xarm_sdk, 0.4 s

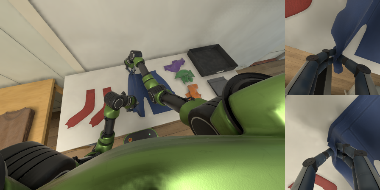R 707 -65 110, 0 0 -100, -65 -76 0, 1, tips 0 -4 145, 12 15 147, -12 14 147. L 318 3 193, -1 1 -100, 25 -97 -1, 0, tips 0 18 144, 12 2 145, -12 1 144. Base. Camera 94 -16 845, 42 -11 -90, -26 -97 0
right.set_servo_cartesian([707.3, -64.9, 110.1, 179.9, 0.3, -40.5])
right.set_gripper_position(8)
right.move_thumb(0.0, -4.1, 145.3)
right.move_index(11.5, 14.6, 146.8)
right.move_middle(-11.5, 13.8, 147.2)
left.set_servo_cartesian([318.4, 2.6, 193.5, -179.6, 0.2, 14.4])
left.set_gripper_position(0)
left.move_thumb(0.0, 17.6, 144.0)
left.move_index(11.5, 1.5, 145.4)
left.move_middle(-11.5, 1.1, 144.2)
base.move(0.0, 0.0, 0.0)

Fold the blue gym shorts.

right.set_servo_cartesian([708.5, -63.9, 110.3, 180.0, 0.2, -40.5])
right.set_gripper_position(0)
right.move_thumb(0.0, 18.7, 131.2)
right.move_index(11.5, -5.2, 138.2)
right.move_middle(-11.5, -7.9, 137.6)
left.set_servo_cartesian([318.3, 2.7, 193.6, -179.6, 0.2, 14.4])
left.move_thumb(0.0, -3.0, 134.4)
left.move_index(11.5, 17.2, 136.3)
left.move_middle(-11.5, 13.2, 137.7)
